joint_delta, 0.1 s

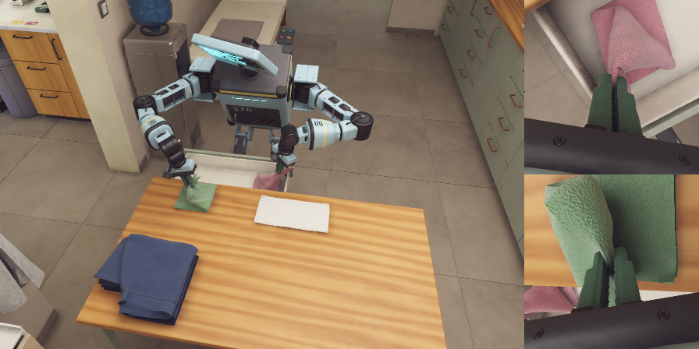R joints 123 37 -89 82 -79 79 -138, 602 -173 876, 2 28 -96, 4 -96 -28, 8. L joints 118 54 -89 129 -91 79 -145, 409 175 837, 1 -20 -98, -64 -75 14, 3. Torso joints 330. Base. Camera 1671 326 2033, -71 -13 -69, -17 98 0

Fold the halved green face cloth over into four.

R469524507500503473470497 L500500500500500500498497 B500500500
